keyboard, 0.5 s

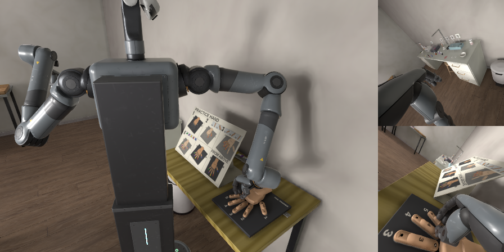R 236 672 722, -4 100 9, -37 -10 92, 14, tips 16 35 120, 25 66 125, 6 66 124, -13 40 66. L -665 277 1028, 0 100 0, 10 0 -100, 96, tips 17 13 122, 29 -106 123, 6 -107 125, -18 -107 121. Base. Camera 716, 0 42 91, 100 0 0

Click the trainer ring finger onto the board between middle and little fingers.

R> r7 z20 thumb 1 -9 2
